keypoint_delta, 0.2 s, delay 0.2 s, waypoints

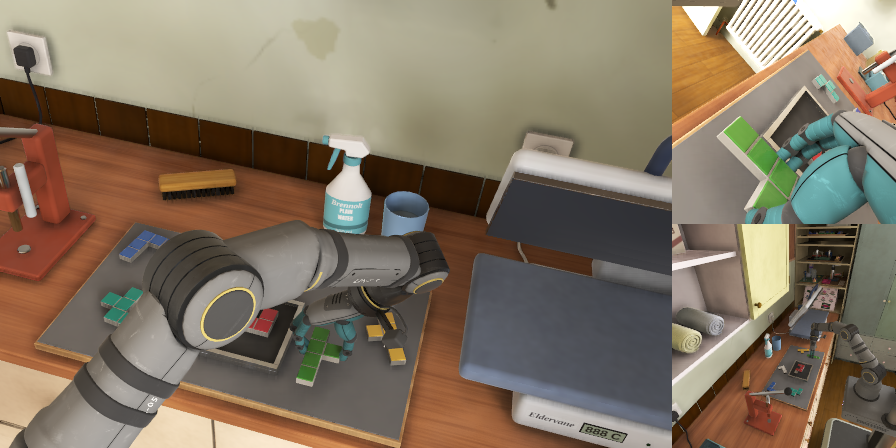R 39 726 617, 0 100 0, -98 0 21, 44, tips 13 11 105, 17 67 105, 3 67 106. Base. Camera 1656, 5 62 78, 100 -8 0

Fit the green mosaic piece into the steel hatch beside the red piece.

R491499505480501487521501512t501516498i500489499m500493499 B500500500
